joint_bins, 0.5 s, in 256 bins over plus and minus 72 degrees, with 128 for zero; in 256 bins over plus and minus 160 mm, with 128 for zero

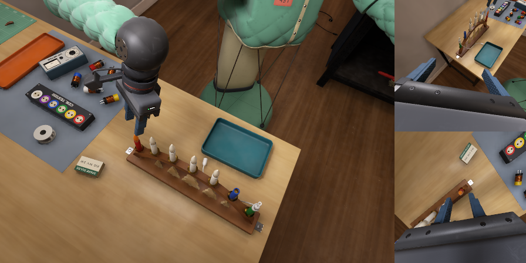R joints 99 85 -83 118 -98 104 96, 610 -593 202, 13 -24 -96, -91 -42 -2, 40. L joints 74 24 -45 97 94 -80 142, 804 -61 335, 8 -78 -63, -95 13 -28, 110. Torso joints 522. Camera 916 -524 680, -48 14 -87, 17 98 7

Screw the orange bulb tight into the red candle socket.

132 137 136 147 132 123 102 92 128 128 128 128 128 128 128 255 128
